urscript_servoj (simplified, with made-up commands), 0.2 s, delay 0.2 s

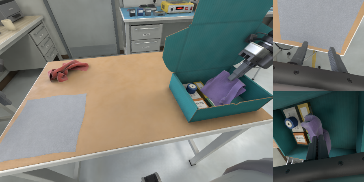R joints 121 94 -114 88 111 -96 3, 343 -489 103, 4 39 -92, -11 -91 -39, 2. L joints 108 63 -104 107 99 -90 -54, 422 300 112, 0 0 -100, -99 12 0, 50. Torso joints 318. Base. Head -17 46. Camera 117 -24 392, 67 -21 -72, -30 -96 0
right: servoj([2.1113, 1.6414, -1.9962, 1.5298, 1.9359, -1.6763, 0.0574])
right: rq_move(250)
left: servoj([1.8934, 1.1042, -1.8086, 1.8596, 1.7193, -1.5787, -0.9488])
left: rq_move(139)
set_torso([0.318])
set_base([0.000, 0.000, 0.0000])
set_head([-0.2998, 0.8007])

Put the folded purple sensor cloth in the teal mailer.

right: servoj([2.0817, 1.6446, -1.9859, 1.5198, 1.8125, -1.6667, 0.0285])
right: rq_move(255)
